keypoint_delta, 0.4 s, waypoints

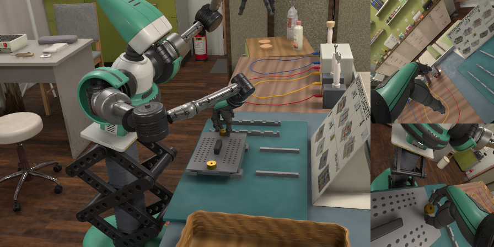R 78 694 1388, 1 100 1, -49 0 87, 36, tips 16 21 124, 24 72 125, 6 72 125, -9 40 66, -21 39 60. L 238 356 1681, 0 100 0, -93 0 38, 96, tips 15 12 123, 21 -106 124, 4 -106 125, -13 -107 122, -28 -104 102. Base. Camera 765, -3 43 90, 100 8 0

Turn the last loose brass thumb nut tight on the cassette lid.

R500500500515501536482501463t499506500i500497500m500493500r500500500l500500500 L500500500 B500500500
